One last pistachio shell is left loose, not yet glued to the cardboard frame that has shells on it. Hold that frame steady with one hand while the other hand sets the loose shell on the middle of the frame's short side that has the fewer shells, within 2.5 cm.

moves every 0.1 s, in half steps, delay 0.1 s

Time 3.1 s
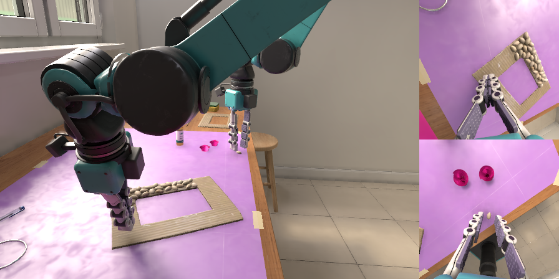C520 R524576445501600500582500558028e580439412 L466575348502595530507470595000e553464308

R503506497500502500500 L501506499
R503510497 L501510499
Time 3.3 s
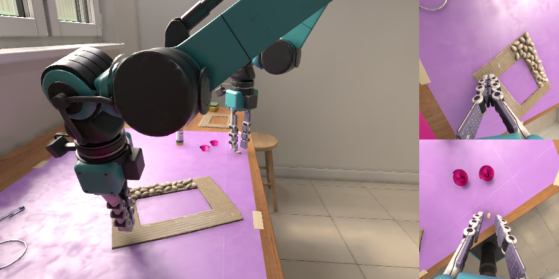C520 R524576445500600500582500558027e580439412 L466575348502595530507470595000e553464308

R503510497500502500500 L500510497
R503510497 L500512497
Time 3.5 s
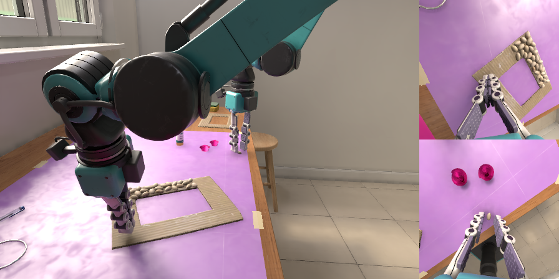C520 R524577444500600500582500557024e579440412 L466576348502595530507470595000e553465308

R502510496 L503510497
R500510497 L503510497
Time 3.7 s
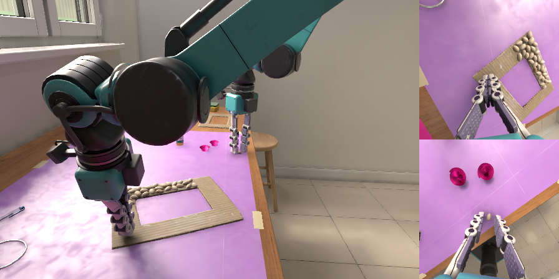C520 R524579444500600500582500557024e579441413 L466578348502595530507470595000e553466308

R501510499 L501510499
R501496499 L501494499
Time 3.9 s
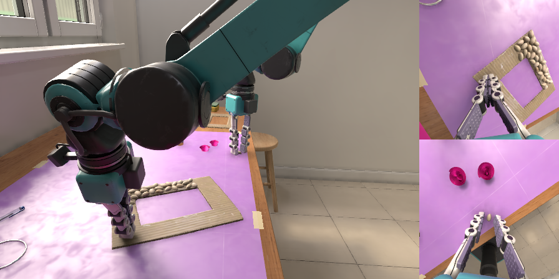C520 R524579444500600500582500557023e578442413 L466579348502595530507470595000e552466308

hold
hold
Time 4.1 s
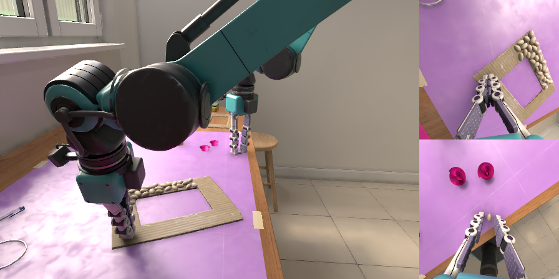C520 R524579444500600500582500557023e578442413 L466579348502595530507470595000e552467308

hold
hold
hold
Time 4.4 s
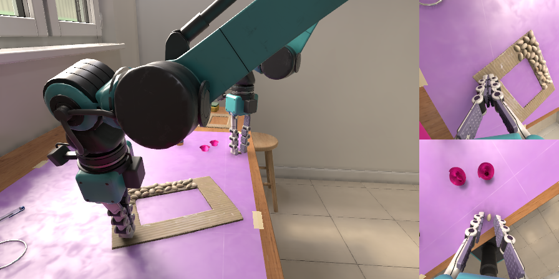C520 R524579444500600500582500557023e578442413 L466578348502595530507470595000e552466308

R501500499 L501500499
R501504499500500500492 L501504499
R501506499 L501504499
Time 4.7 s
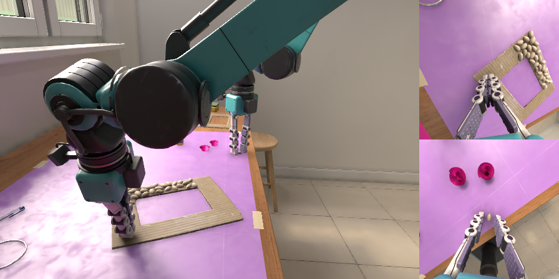C520 R524579444500600500582500557023e578442413 L466578348502595530507470595000e552466308

R501508499500500500483
hold
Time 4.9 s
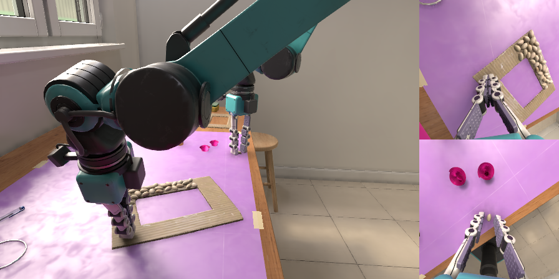C520 R524579444500600500582500557023e578442413 L466579348502595530507470595000e552467308

hold
hold
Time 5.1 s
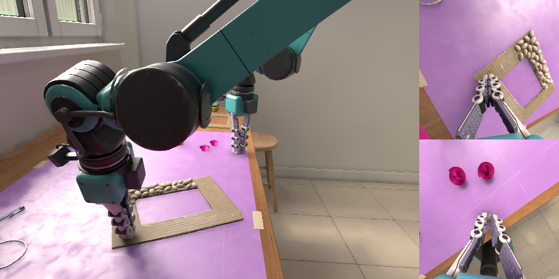C520 R524579444500600500582500557009e578442413 L466579348502595530507470595000e552467308

R501506499500500500497
hold
R501504499
R501498499
R501488499 L501502499
R500470494
